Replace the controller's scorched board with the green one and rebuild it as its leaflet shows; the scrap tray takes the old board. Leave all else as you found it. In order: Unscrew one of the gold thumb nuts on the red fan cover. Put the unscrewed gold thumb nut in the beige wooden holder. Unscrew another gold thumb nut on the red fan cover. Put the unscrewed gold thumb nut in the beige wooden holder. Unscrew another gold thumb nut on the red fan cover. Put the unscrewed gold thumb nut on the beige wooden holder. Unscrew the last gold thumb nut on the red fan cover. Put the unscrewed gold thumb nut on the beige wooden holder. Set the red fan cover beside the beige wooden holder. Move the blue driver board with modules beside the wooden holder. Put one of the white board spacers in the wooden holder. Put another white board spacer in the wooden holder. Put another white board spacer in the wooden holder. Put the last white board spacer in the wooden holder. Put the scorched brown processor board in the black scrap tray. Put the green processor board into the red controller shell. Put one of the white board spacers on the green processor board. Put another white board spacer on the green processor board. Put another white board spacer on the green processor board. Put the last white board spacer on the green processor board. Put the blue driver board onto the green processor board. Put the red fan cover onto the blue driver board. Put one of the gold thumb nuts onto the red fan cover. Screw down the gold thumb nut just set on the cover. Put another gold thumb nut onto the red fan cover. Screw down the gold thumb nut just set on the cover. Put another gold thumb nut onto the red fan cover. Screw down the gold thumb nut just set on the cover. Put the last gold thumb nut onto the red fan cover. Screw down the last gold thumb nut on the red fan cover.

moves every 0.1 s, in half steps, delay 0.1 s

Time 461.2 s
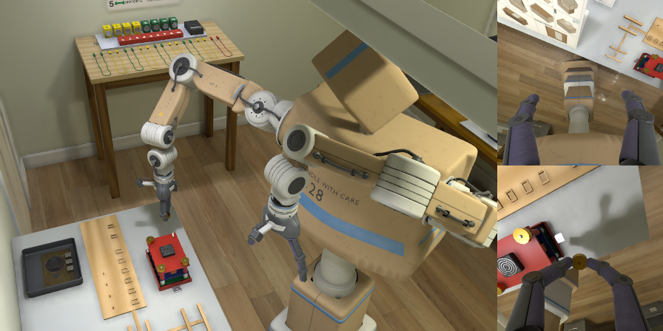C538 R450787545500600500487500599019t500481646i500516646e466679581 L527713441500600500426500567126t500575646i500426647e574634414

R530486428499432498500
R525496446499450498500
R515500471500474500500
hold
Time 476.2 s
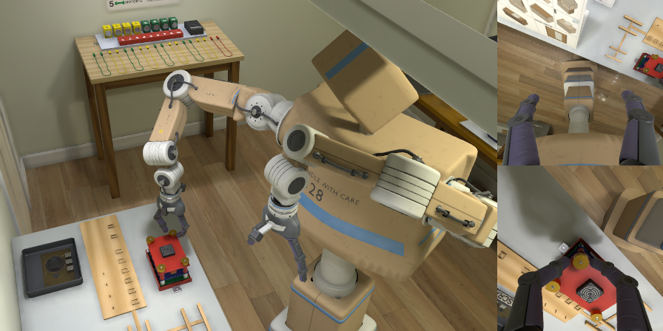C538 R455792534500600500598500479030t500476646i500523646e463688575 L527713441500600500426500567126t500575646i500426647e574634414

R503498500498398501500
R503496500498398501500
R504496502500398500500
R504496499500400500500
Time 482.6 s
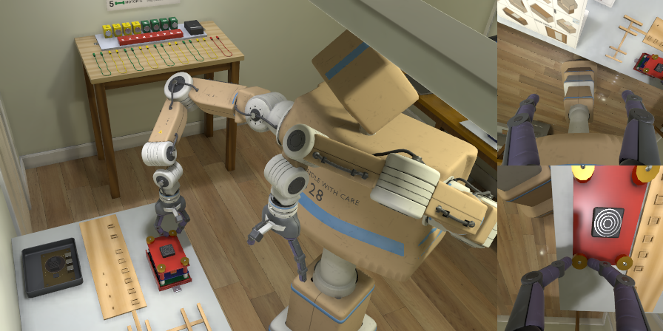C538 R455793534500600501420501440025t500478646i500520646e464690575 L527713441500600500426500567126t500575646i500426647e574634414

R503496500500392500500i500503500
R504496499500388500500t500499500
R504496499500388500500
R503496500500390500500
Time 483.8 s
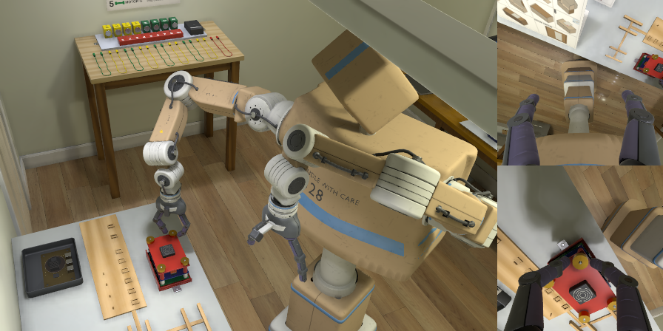C538 R455792534500600500600500500030t500476646i500523646e464689576 L527713441500600500426500567126t500575646i500426647e574634414

R501498502500390500500
R503496500498390501500
R503496500498390501500
R503496500500392500500
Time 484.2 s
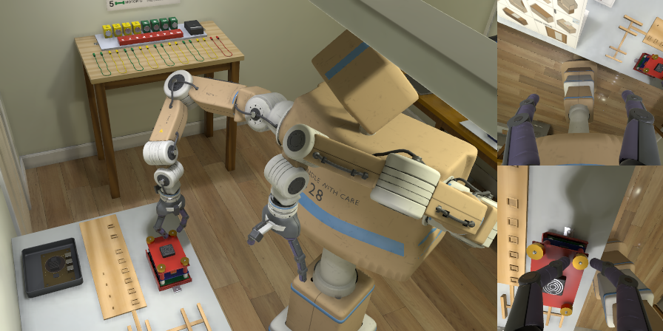C538 R455793534500600499567501574030t500476646i500523646e464689576 L527713441500600500426500567126t500575646i500426647e574634414

R503496500500390500500
R503498500500390500500
R503498500500390500500
R503496500500392500500
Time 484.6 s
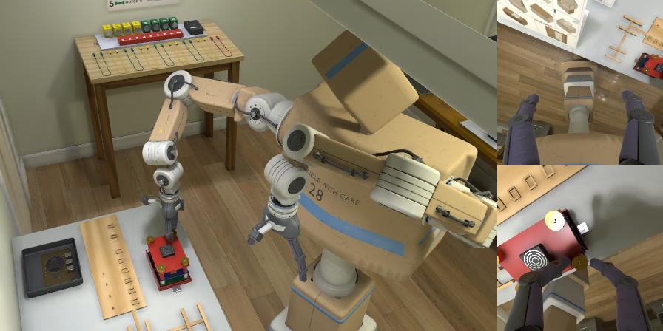C538 R455793534501600500490500600030t500476646i500523646e464689576 L527713441500600500426500567126t500575646i500426647e574634414

R503496500500392500500
R503496500500400500500
R503496500500436500500
hold
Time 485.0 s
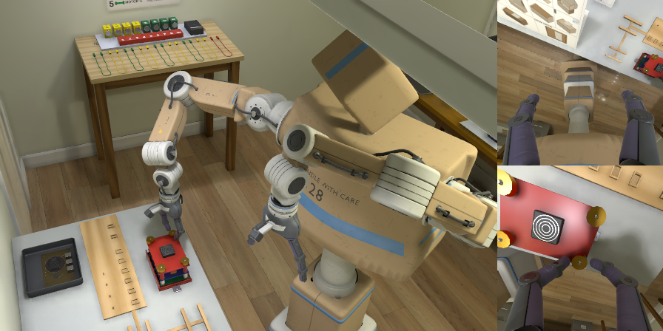C538 R455792534501600500430500571030t500476646i500523646e464689575 L527713441500600500426500567126t500575646i500426647e574634414

hold
hold
Rt500506499i500495500
hold
Rt500506500
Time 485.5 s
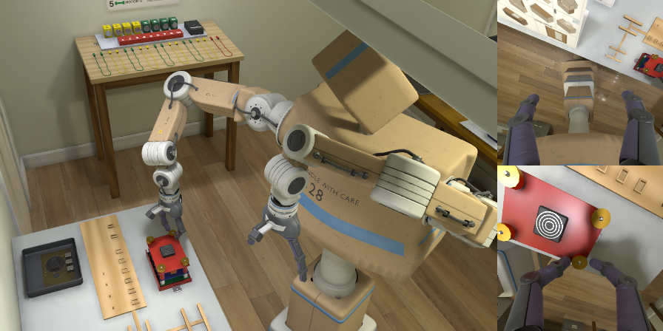C538 R455792534501600500429500570024t500479646i500520646e464689575 L527713441500600500426500567126t500575646i500426647e574634414

Rt500499500i500495500
Rt500501500i500499500
Rt500506498i500493498
Rt500511496i500488495
Rt500509497i500490496
R503498500498522501500t500509497i500489496
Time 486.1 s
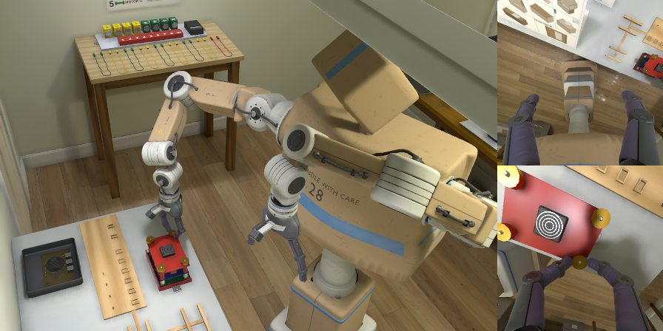C538 R455793534501600500429501570020t500481646i500518646e464689575 L527713441500600500426500567126t500575646i500426647e574634414

R503498500498564501500
R503496500500592500500t500506498i500494498
R503496500500602500500i500493498
R503498500500604500500t500507498i500491497
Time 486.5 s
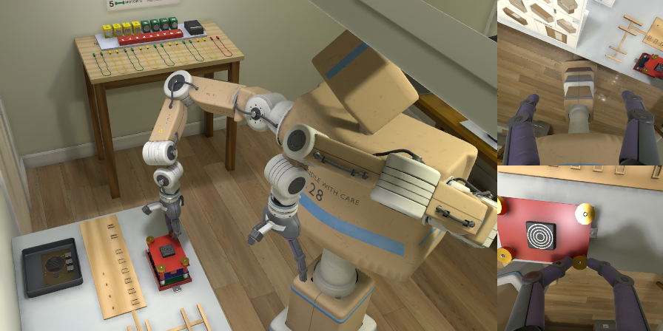C538 R455793534501600499472501596020t500481646i500518646e464689576 L527713441500600500426500567126t500575646i500426647e574634414

R503498500500602500500t500509497i500489496
R503496500500604500500i500487496
R503496500500604500500t500510497i500485495
R503498500500604500500t500511496i500484494
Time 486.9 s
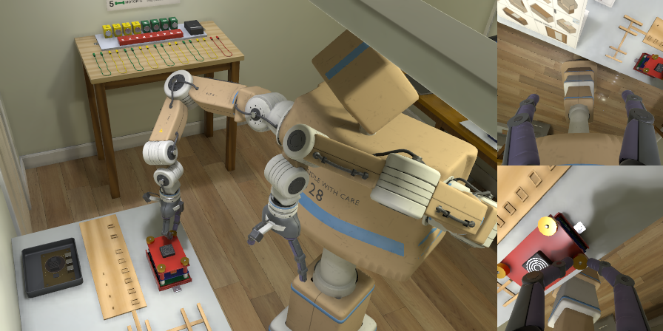C538 R455793534500600499548501588020t500481646i500518646e464689576 L527713441500600500426500567126t500575646i500426647e574634414

R503498500501602502500
R503496500501604502500
R503496500500604500500
R503498500500604500500
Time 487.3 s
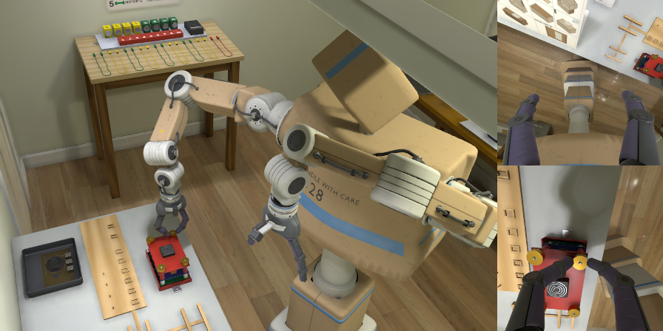C538 R455793534499600500596501528019t500482646i500518646e464689576 L527713441500600500426500567126t500575646i500426647e574634414

R503498500500602500500
R503496500500602500500
R502498499500602500500
R502498499500604500500
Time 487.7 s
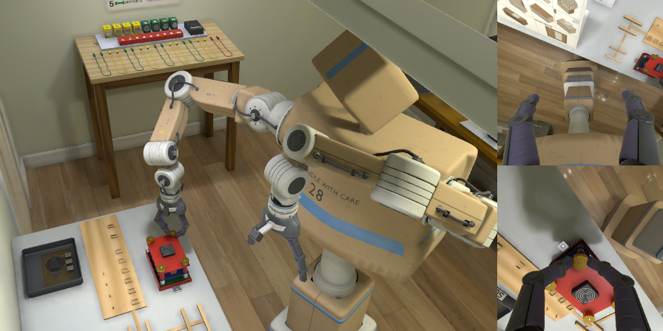C538 R455793534499600500588500453019t500482646i500518646e464690576 L527713441500600500426500567126t500575646i500426647e574634414

R503496500500602500500
R503498500500602500500
R502498499500604500500
R500496500500602500500
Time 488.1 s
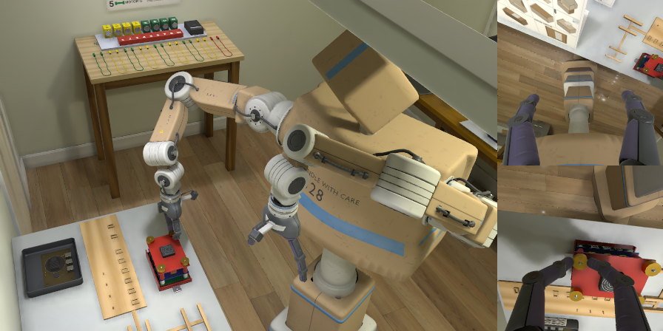C538 R455793534500600500529500404019t500482646i500518646e464691576 L527713441500600500426500567126t500575646i500426647e574634414

R501498502501602502500
R501498502501602502500
R501498502500604500500
R501498502500602500500
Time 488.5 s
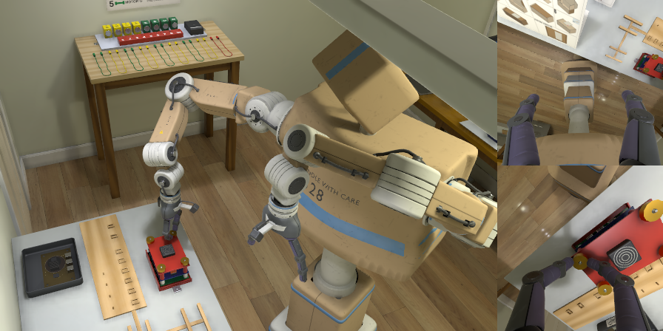C538 R455793534500600501453501411019t500482646i500518646e464691576 L527713441500600500426500567126t500575646i500426647e574634414

R501496502500602500500
R501498502501604502500
R501498502501602502500
R501496502500582500500
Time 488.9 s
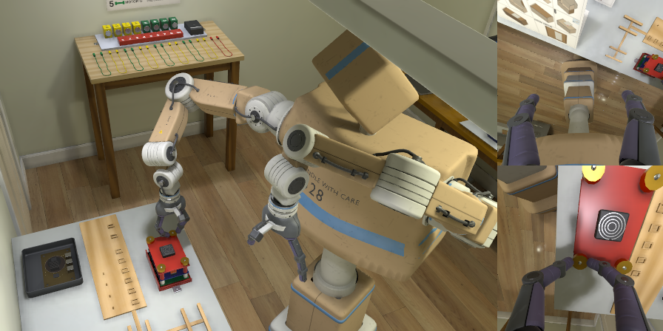C538 R455793534501600501405501469019t500482646i500518646e464692576 L527713441500600500426500567126t500575646i500426647e574634414

R501498502500540500500
hold
hold
R501496502498496501500t500508497i500488496
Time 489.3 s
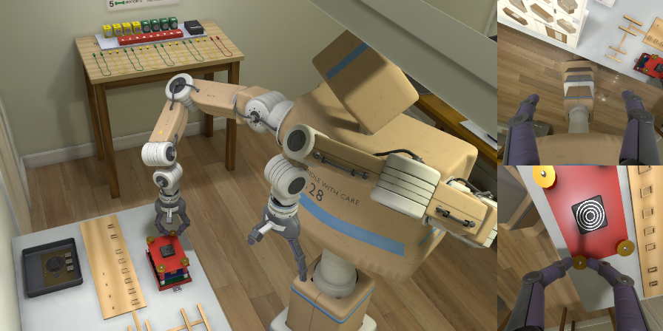C538 R455793533501600501400501496019t500481646i500517646e465692576 L527713441500600500426500567126t500575646i500426647e574634414

R503496500498486501500t500503499i500496499
R503496500501450502500t500499500i500501500
R504496502501414502500t500497500i500504500
R503496500500400500500t500496500i500504500
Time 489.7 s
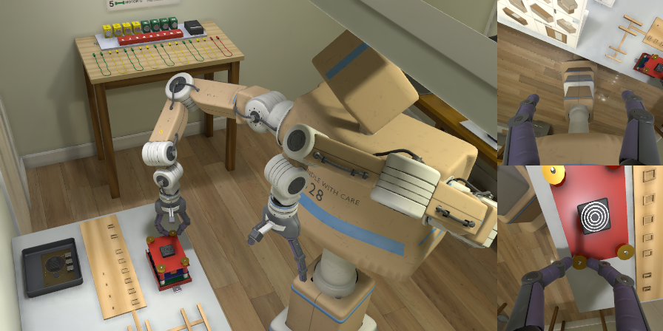C538 R455793534500600501405500470022t500480646i500518646e464691576 L527713441500600500426500567126t500575646i500426647e574634414

R503496500500398500500
R504498499500394500500i500502500
R504498499500396500500i500502500
R503498500500396500500
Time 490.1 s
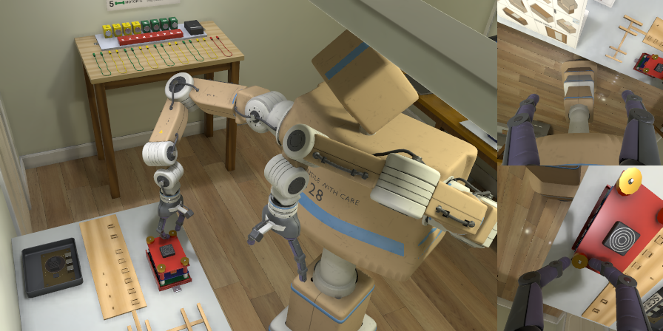C538 R455793533500600501454500411029t500476646i500522646e464691576 L527713441500600500426500567126t500575646i500426647e574634414

R504496502500396500500
R503496500500398500500
R503496500500396500500
R503496500500398500500
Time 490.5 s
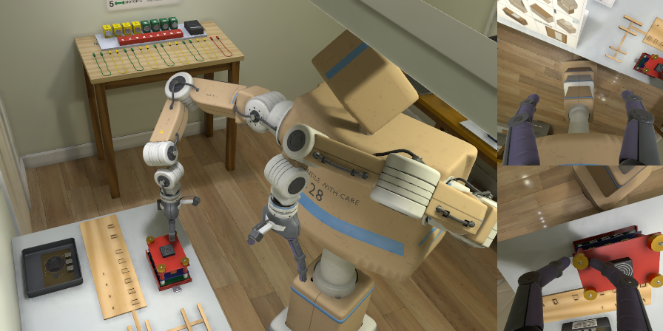C538 R455793534500600500530500405030t500476646i500523646e464691576 L527713441500600500426500567126t500575646i500426647e574634414

R503496500500396500500
R503498500500396500500
R503498500500396500500
R503496500500394500500
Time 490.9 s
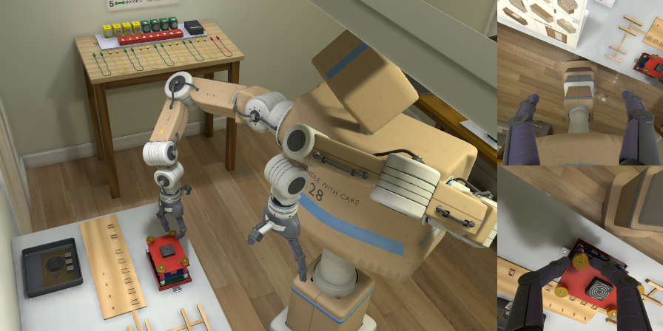C538 R455793534500600500589500454030t500476646i500523646e464690576 L527713441500600500426500567126t500575646i500426647e574634414

R503496500498396501500
R504496502498398501500
R504496502501396502500
R503496500501396502500
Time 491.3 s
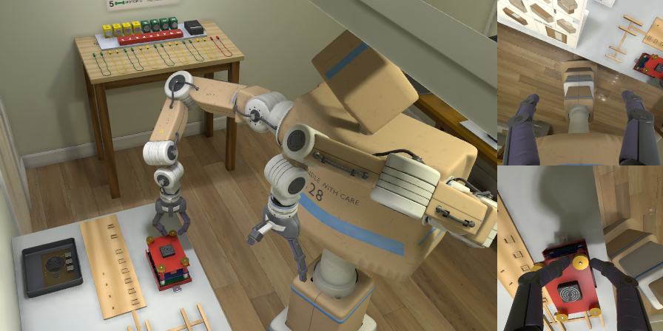C538 R455793534500600499595500531030t500476646i500523646e464690576 L527713441500600500426500567126t500575646i500426647e574634414

R502498499500396500500
R503498500500396500500
R503496500500396500500
R503496500500394500500
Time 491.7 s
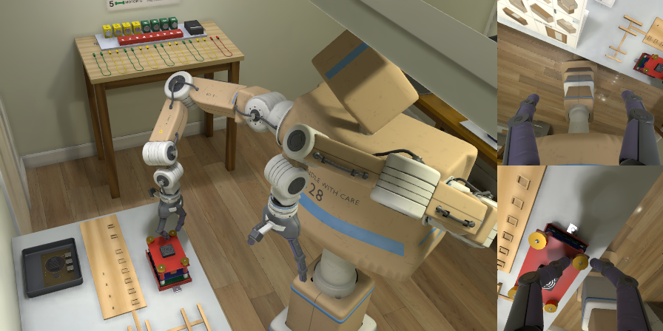C538 R455793534500600500545500589030t500476646i500523646e464690576 L527713441500600500426500567126t500575646i500426647e574634414

R503498500500396500500
R503496500498398501500
R503496500498396501500
R503496500500396500500
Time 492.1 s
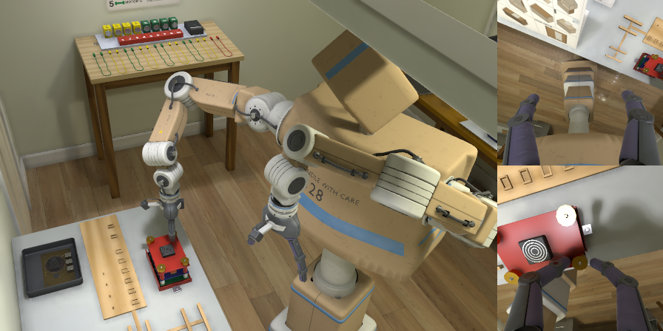C538 R455793534500600500468500595030t500476646i500523646e464690576 L527713441500600500426500567126t500575646i500426647e574634414

R503496500500404500500
R503498500500442500500
R503498500500478500500
hold
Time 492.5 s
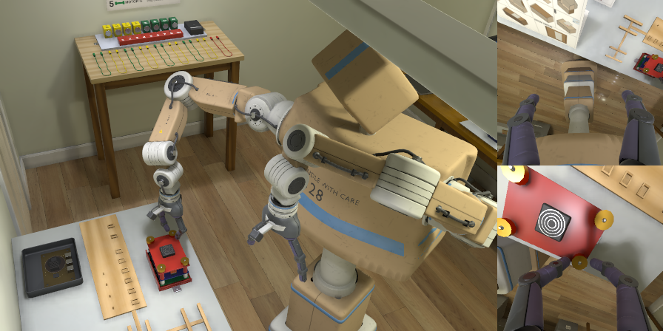C538 R455793534501600500422500563030t500476646i500523646e464690576 L527713441500600500426500567126t500575646i500426647e574634414

hold
Rt500505500i500496500
hold
Rt500505500i500496500
Rt500500499i500496500
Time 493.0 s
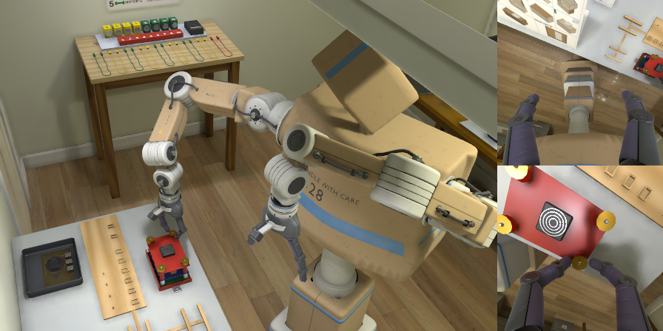C538 R455793534501600500422501563024t500480646i500520646e464690576 L527713441500600500426500567126t500575646i500426647e574634414

Rt500499500i500496501
Rt500502500i500499500
Rt500507498i500495498
Rt500511496i500489495
R503496500500506500500t500513496i500485494
R503496500500542500500
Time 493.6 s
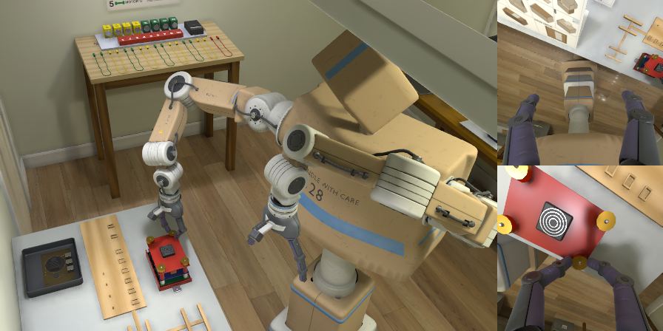C538 R455793534501600500423501563020t500481646i500518646e464690576 L527713441500600500426500567126t500575646i500426647e574634414

R503496500500582500500
R501496502500600500500t500511496i500485494
R501496502500602500500
R503496500501602502500
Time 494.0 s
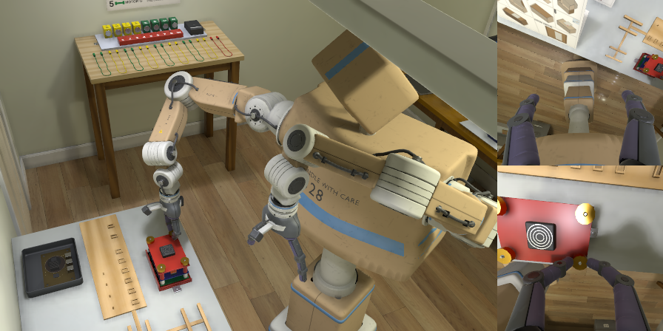C538 R455793534501600499472501596019t500482646i500517646e464690576 L527713441500600500426500567126t500575646i500426647e574634414

R503496500501604502500
R503496500500604500500
R503496500500604500500
R503496500500602500500
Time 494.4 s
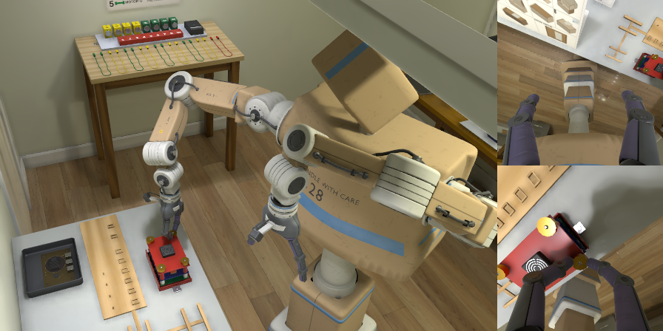C538 R455793534500600499548500588019t500482646i500518646e464690576 L527713441500600500426500567126t500575646i500426647e574634414

R503496500500602500500
R503496500501604502500
R503496500501602502500
R503496500500604500500
